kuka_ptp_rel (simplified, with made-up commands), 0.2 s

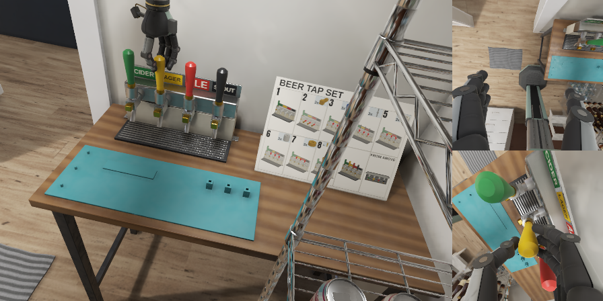R joints 99 28 -114 64 -76 16 148, 647 -274 273, -2 0 -100, 93 -37 -2, 26, tips 0 -21 146, 23 16 147, 0 22 148, -23 16 146. L joints 143 19 -128 93 -72 48 -115, 537 145 543, 0 0 -100, 0 -100 0, 126, tips 0 76 145, 23 -74 147, 0 -74 147, -23 -74 147. Torso joints 898. Base. Camera -111 -552 671, 75 5 -66, 17 -98 12

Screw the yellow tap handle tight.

R: PTP_REL {A1 -0.03, A2 -0.08, A3 -0.04, A4 -0.18, A5 0.01, A6 0.06, A7 -0.08}
R: GRIP(10.0)
R: SET_thumb({thumb_x 0.0, thumb_y 11.4, thumb_z -8.2})
R: SET_index({index_x 0.0, index_y -1.1, index_z -2.9})
R: SET_middle({middle_x 0.0, middle_y -12.8, middle_z -4.1})
R: SET_ring({ring_x 0.0, ring_y -1.1, ring_z -2.9})
L: PTP_REL {A1 -0.05, A2 -0.07, A3 -0.05, A4 -0.12, A5 0.01, A6 0.03, A7 -0.06}
